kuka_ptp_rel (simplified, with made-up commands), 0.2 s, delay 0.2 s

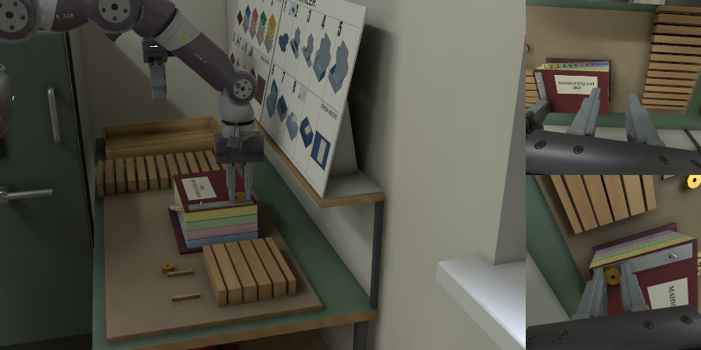R joints -6 69 8 57 -1 47 -78, 589 -133 885, -1 -1 -100, -100 9 1, 22. L joints -16 25 15 96 0 43 9, 455 75 1055, 0 0 -100, 13 99 0, 36. Torso joints 788. Base. Camera 374 -1288 1391, 21 91 -37, 97 -23 -2

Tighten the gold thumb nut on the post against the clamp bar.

R: PTP_REL {A1 0.14, A2 -0.28, A3 0.38, A4 -0.01, A5 0.46, A6 -0.07, A7 24.90}
R: GRIP(16.1)
L: PTP_REL {A1 -0.01, A2 -0.08, A3 0.02, A4 0.08, A5 0.00, A6 -0.04, A7 0.01}
